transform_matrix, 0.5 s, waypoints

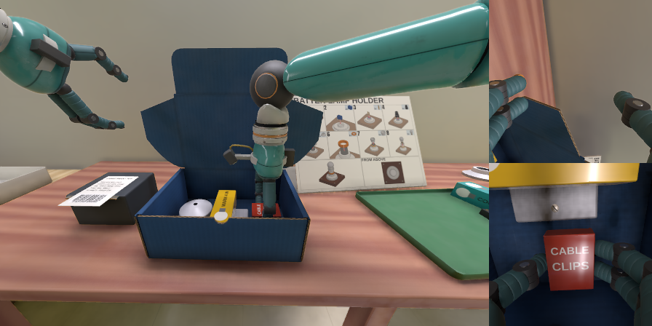R 486 -30 34, 0 0 -100, 100 1 0, 39, tips 0 -28 145, 12 28 146, -12 28 146. L 547 278 250, 87 -15 -48, 47 -8 88, 84, tips 0 51 146, 12 -50 147, -12 -50 147. Base. Head 2 22. Camera 201 3 254, 93 3 -38, 4 -100 0
right matrix: -0.009 1.000 -0.001 0.486 1.000 0.009 0.001 -0.030 0.001 -0.001 -1.000 0.034; gripper: 0.039; thumb: 0.000 -0.028 0.145; index: 0.012 0.028 0.146; middle: -0.012 0.028 0.146
left matrix: 0.168 0.471 0.866 0.547 0.986 -0.077 -0.149 0.278 -0.004 0.879 -0.478 0.250; gripper: 0.084; thumb: 0.000 0.051 0.146; index: 0.012 -0.050 0.147; middle: -0.012 -0.050 0.147
base: 0.000 0.000 0.000
head: 0.036 0.386

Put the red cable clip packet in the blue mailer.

right matrix: -0.010 1.000 0.001 0.486 1.000 0.010 0.003 -0.030 0.003 0.001 -1.000 0.025; gripper: 0.025; thumb: 0.000 -0.024 0.145; index: 0.012 0.025 0.146; middle: -0.012 0.024 0.146
left matrix: 0.168 0.471 0.866 0.547 0.986 -0.077 -0.150 0.278 -0.004 0.879 -0.477 0.250
